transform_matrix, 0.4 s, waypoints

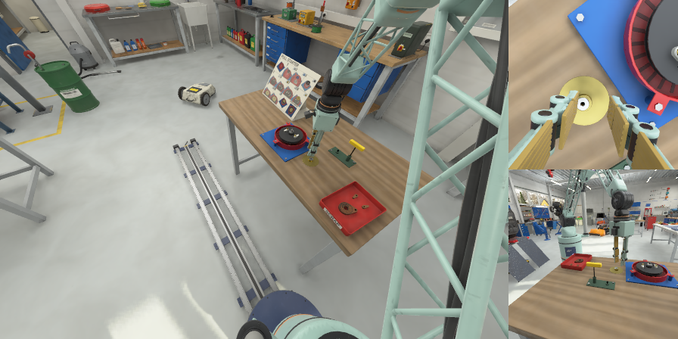R 736 353 74, 1 1 -100, 93 37 2, 44. Base. Camera 42 252 697, 52 34 -78, 55 -83 0
matrix: -0.371 0.928 0.013 0.736 0.929 0.371 0.011 0.353 0.005 0.016 -1.000 0.074; gripper: 0.044
base: 0.000 0.000 0.000

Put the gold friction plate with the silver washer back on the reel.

matrix: -0.469 0.883 0.002 0.727 0.883 0.469 0.006 0.337 0.004 0.005 -1.000 0.050
base: 0.000 0.001 0.000
